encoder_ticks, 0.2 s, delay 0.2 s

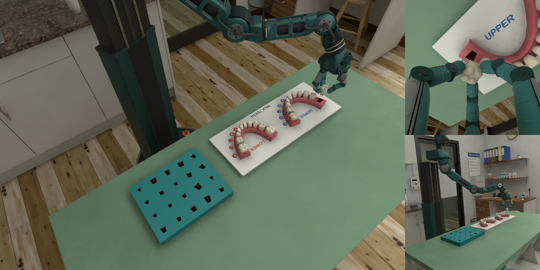R joints -25 44 56 -18 -64 -151, 627 222 99, 0 0 -100, -100 2 0, 26, tips 0 -21 152, 19 11 152, -19 11 152. Torso joints 746. Base. Camera 702 -605 776, -39 48 -78, 83 56 -7
1762,2549,2683,1841,1318,326,26,0,-21,152,19,11,152,-19,11,152,746,0,0,2048

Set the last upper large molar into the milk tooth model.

1765,2547,2665,1839,1338,335,11,0,-14,150,11,6,149,-13,6,149,746,0,0,2048
